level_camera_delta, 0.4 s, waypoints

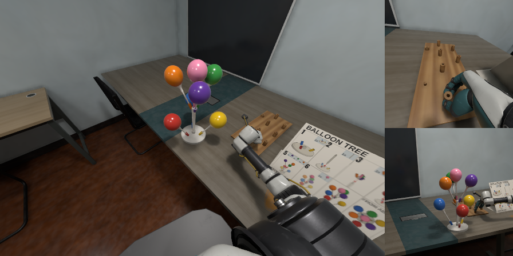R 374 630 535, -7 89 45, 98 -1 17, 12, tips 14 31 124, 23 57 124, 5 60 124, -10 43 56, -21 41 51. Base. Camera 674, 1 72 70, 100 -2 0

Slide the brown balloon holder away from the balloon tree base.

R547501547501501499488t508539480i498487495m500485492r500499500l500500500 B500500500
